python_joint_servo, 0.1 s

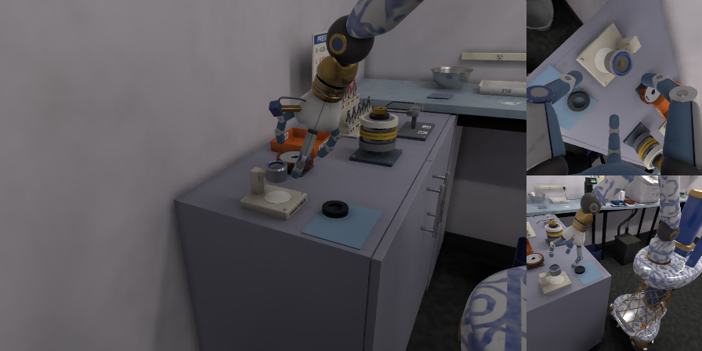R joints 17 18 2 111 -7 23 58, 567 -148 134, 44 -16 -89, 30 -90 31, 92, tips 0 -58 147, 45 26 147, -45 26 147. Torso joints 528. Base. Camera 247 488 410, 50 -76 -42, -85 -53 -5
arm.servo_j([0.293, 0.320, 0.030, 1.943, -0.117, 0.402, 1.017])
arm.gripper.move(0.092)
arm.move_thumb(0.000, -0.058, 0.147)
arm.move_index(0.045, 0.026, 0.147)
arm.move_middle(-0.045, 0.026, 0.147)
torso.move(0.528)
base.move(0.000, 0.000, 0.000)

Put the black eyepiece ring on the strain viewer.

arm.servo_j([0.369, 0.264, 0.072, 2.109, -0.111, 0.204, 0.910])
arm.gripper.move(0.074)
arm.move_thumb(0.000, -0.050, 0.147)
arm.move_index(0.036, 0.021, 0.147)
arm.move_middle(-0.036, 0.021, 0.147)
